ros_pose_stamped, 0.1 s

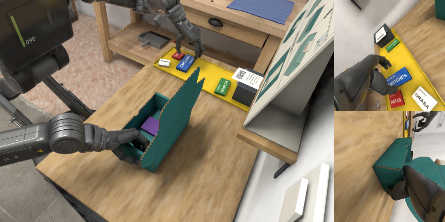R 602 -146 28, 68 -4 -73, -1 100 -7, 5, tips 12 40 122, 20 59 125, 4 59 124, -12 58 122, -28 60 109. L 502 338 65, 3 5 -100, -100 -4 -3, 62, tips 15 -8 125, 24 -86 126, 6 -85 125, -10 -40 66, -22 -39 60. Base. Camera 788 -374 611, -28 57 -77, 86 51 7
right_pose: {position: {x: 0.6023, y: -0.1464, z: 0.0277}, orientation: {x: -0.018, y: 0.931, z: -0.029, w: 0.364}}
right_gripper: {position: 0.0046}
right_thumb: {thumb_x: 0.0117, thumb_y: 0.0396, thumb_z: 0.1223}
right_index: {index_x: 0.0205, index_y: 0.0594, index_z: 0.1247}
right_middle: {middle_x: 0.0043, middle_y: 0.0591, middle_z: 0.1240}
right_ring: {ring_x: -0.0120, ring_y: 0.0580, ring_z: 0.1223}
right_little: {little_x: -0.0275, little_y: 0.0605, little_z: 0.1086}
left_pose: {position: {x: 0.5022, y: 0.3377, z: 0.0651}, orientation: {x: -0.722, y: 0.692, z: 0.008, w: 0.029}}
left_gripper: {position: 0.0619}
left_thumb: {thumb_x: 0.0150, thumb_y: -0.0085, thumb_z: 0.1245}
left_index: {index_x: 0.0240, index_y: -0.0855, index_z: 0.1255}
left_middle: {middle_x: 0.0062, middle_y: -0.0853, middle_z: 0.1253}
left_ring: {ring_x: -0.0099, ring_y: -0.0402, ring_z: 0.0664}
left_little: {little_x: -0.0216, little_y: -0.0393, little_z: 0.0595}
base: {forward: 0.0000, left: 0.0000, turn_left: 0.000}

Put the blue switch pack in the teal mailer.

right_pose: {position: {x: 0.6023, y: -0.1466, z: 0.0277}, orientation: {x: -0.018, y: 0.931, z: -0.029, w: 0.364}}
right_gripper: {position: 0.0005}
right_thumb: {thumb_x: 0.0128, thumb_y: 0.0572, thumb_z: 0.1150}
right_index: {index_x: 0.0202, index_y: 0.0478, index_z: 0.1206}
right_middle: {middle_x: 0.0045, middle_y: 0.0535, middle_z: 0.1217}
right_ring: {ring_x: -0.0118, ring_y: 0.0552, ring_z: 0.1205}
right_little: {little_x: -0.0276, little_y: 0.0603, little_z: 0.1086}
left_pose: {position: {x: 0.5031, y: 0.3381, z: 0.0508}, orientation: {x: -0.721, y: 0.692, z: 0.008, w: 0.029}}
left_gripper: {position: 0.0621}
left_thumb: {thumb_x: 0.0151, thumb_y: -0.0082, thumb_z: 0.1245}
left_index: {index_x: 0.0235, index_y: -0.0858, index_z: 0.1255}
left_middle: {middle_x: 0.0058, middle_y: -0.0850, middle_z: 0.1253}
left_ring: {ring_x: -0.0099, ring_y: -0.0402, ring_z: 0.0666}
left_little: {little_x: -0.0208, little_y: -0.0388, little_z: 0.0593}
base: {forward: -0.0001, left: -0.0001, turn_left: 0.000}
